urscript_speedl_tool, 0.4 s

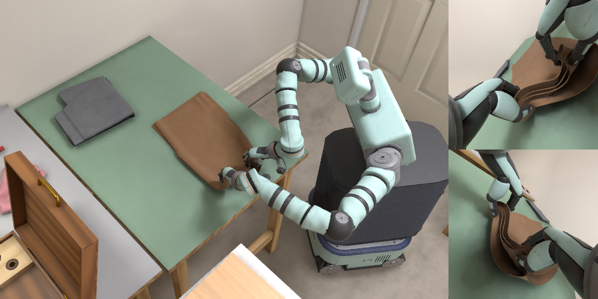R 113 1353 1014, -19 98 5, -92 -19 35, 0, tips 15 38 101, 18 51 105, 4 51 104. L 27 1355 938, -12 98 14, 64 19 -74, 1, tips 16 -37 102, 19 -51 105, 4 -50 105. Base. Camera 1392, 1 78 63, 100 -1 0

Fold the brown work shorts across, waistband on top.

speedl(in_tool([-0.010, 0.036, -0.071, 0.21, 0.09, 0.02]), a=5) # right
rq_move(255) # right
set_thumb([0.001, 0.002, -0.001]) # right
set_index([0.000, 0.000, 0.000]) # right
set_middle([0.001, -0.006, 0.000]) # right
speedl(in_tool([-0.003, -0.038, -0.070, -0.23, 0.02, 0.00]), a=5) # left
rq_move(255) # left
set_thumb([-0.001, -0.003, -0.002]) # left
set_index([0.000, 0.000, 0.000]) # left
set_middle([0.000, 0.003, -0.001]) # left
set_base([0.000, 0.000, 0.000])
